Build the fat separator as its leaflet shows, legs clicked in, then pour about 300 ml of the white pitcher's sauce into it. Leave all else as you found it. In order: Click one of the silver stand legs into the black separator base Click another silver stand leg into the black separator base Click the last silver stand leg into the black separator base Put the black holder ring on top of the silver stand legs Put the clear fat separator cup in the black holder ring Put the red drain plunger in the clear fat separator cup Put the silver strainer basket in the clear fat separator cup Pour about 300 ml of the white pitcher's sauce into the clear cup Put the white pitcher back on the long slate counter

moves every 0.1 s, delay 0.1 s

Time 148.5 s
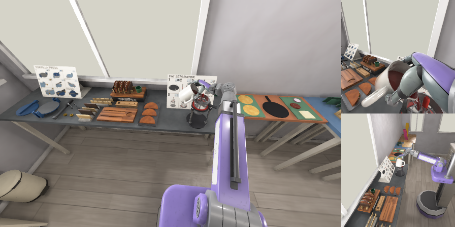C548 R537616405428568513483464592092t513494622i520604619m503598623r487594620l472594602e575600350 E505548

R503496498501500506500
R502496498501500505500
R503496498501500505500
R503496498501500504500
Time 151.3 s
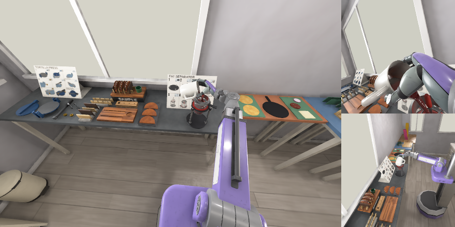C548 R541611404409538517497454589092t515494622i520605618m504598623r487594620l472594602e581611349 E505548

R502498499500500504500
R502498499500500504500
R502497498501500503500
R502497498501500503500t502540499
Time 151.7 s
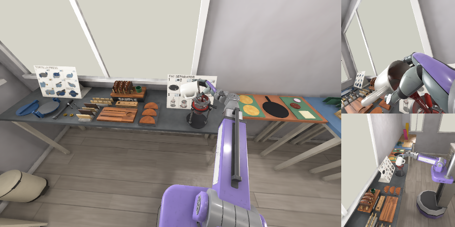C548 R542611404407533517500454589092t515494622i520605618m504598623r487594620l472594602e582612349 E505548

R502497498501500504500
R502498499500500504500
R503498499500500504500
R503498498501500504500
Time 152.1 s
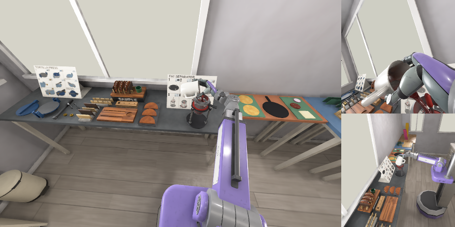C548 R542611404406529517502453588092t514494622i520605618m504598623r487594620l472594602e582614349 E505548

R502498498501500503500
hold
hold
R501498499500500501500
